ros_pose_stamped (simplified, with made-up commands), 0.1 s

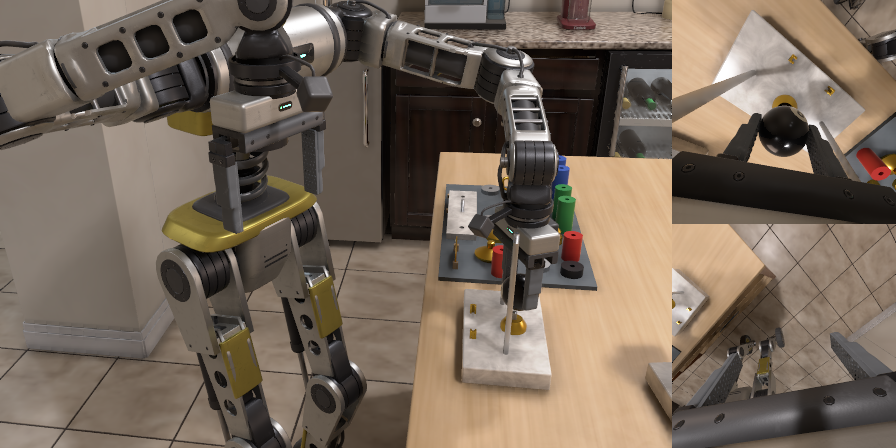R 393 -320 366, 0 0 -100, 0 -100 0, 110. L 499 76 100, 0 1 -100, -82 58 0, 55. Camera 886 -790 668, -59 68 -44, 76 65 -3
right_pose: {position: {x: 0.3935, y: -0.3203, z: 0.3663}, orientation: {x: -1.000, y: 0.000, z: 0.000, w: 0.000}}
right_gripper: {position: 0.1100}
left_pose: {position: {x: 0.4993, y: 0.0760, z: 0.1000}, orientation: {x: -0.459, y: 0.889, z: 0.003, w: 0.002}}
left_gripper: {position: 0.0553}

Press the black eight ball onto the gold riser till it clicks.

right_pose: {position: {x: 0.3935, y: -0.3202, z: 0.3664}, orientation: {x: -1.000, y: 0.000, z: 0.000, w: 0.000}}
left_pose: {position: {x: 0.4970, y: 0.0734, z: 0.0954}, orientation: {x: -0.458, y: 0.889, z: 0.003, w: 0.002}}
left_gripper: {position: 0.0460}
